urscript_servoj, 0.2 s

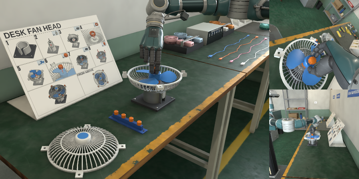R joints 88 27 -89 79 123 -78 -74, 522 14 134, 0 0 -100, -52 85 -1, 38, tips 15 20 124, 23 73 125, 6 73 125, -10 41 66, -21 39 60. Torso joints 623. Base. Camera -6 750 478, 58 -69 -43, -76 -65 2
servoj([1.5392, 0.4752, -1.5572, 1.3795, 2.1489, -1.3551, -1.2850])
rq_move(155)
set_thumb([0.015, 0.020, 0.124])
set_index([0.023, 0.073, 0.125])
set_middle([0.006, 0.073, 0.125])
set_ring([-0.010, 0.041, 0.066])
set_little([-0.021, 0.039, 0.060])
set_torso([0.623])
set_base([0.000, 0.000, 0.0000])

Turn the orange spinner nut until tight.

servoj([1.5468, 0.3417, -1.5624, 1.2046, 2.1756, -1.6111, -1.6262])
rq_move(154)
set_little([-0.021, 0.039, 0.059])
set_base([0.000, 0.000, 0.0003])
